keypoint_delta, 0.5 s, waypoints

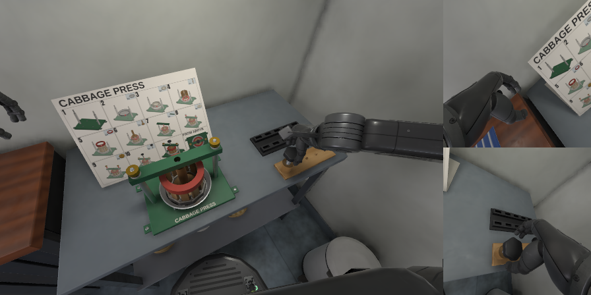R 233 460 353, 0 100 -1, 6 1 100, 66, tips 15 7 124, 24 88 125, 7 87 125, -10 40 66, -21 39 59. L -518 319 323, 0 100 0, 23 0 -97, 45, tips 16 -17 125, 24 -77 126, 7 -77 126, -10 -40 66, -22 -39 59. Base. Head -9 49. Camera 576, 1 78 62, 100 -1 0

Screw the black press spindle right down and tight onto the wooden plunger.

R501508499501500534497500467t500515500i499484500m500485500r500500499l500500500 L500500500500500500500500500t500500500i500500500m500500500r500500500l500500500 B500500500
